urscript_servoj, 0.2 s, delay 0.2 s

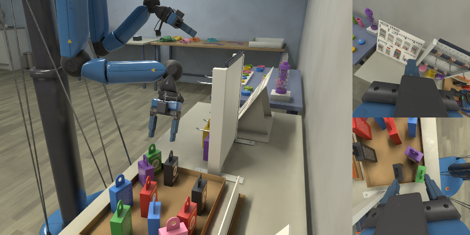R joints 7 -12 104 -20 -100 108, 313 -317 897, -19 -31 -93, -89 46 3, 68. L joints -17 -9 141 0 -75 5, 490 88 1198, 80 -25 -54, -25 -97 7, 0. Torso joints 833. Base. Camera 258 -1136 1301, 12 92 -38, 99 -13 0
servoj([0.1175, -0.2144, 1.8105, -0.3411, -1.7504, 1.8936]) # right
rq_move(70) # right
servoj([-0.3043, -0.1514, 2.4608, -0.0062, -1.3106, 0.0894]) # left
rq_move(255) # left
set_torso([0.833])
set_base([0.000, 0.000, 0.0000])

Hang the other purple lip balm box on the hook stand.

servoj([0.3164, -0.1692, 1.7592, -0.3621, -1.8783, 2.1511]) # right
rq_move(72) # right
rq_move(254) # left
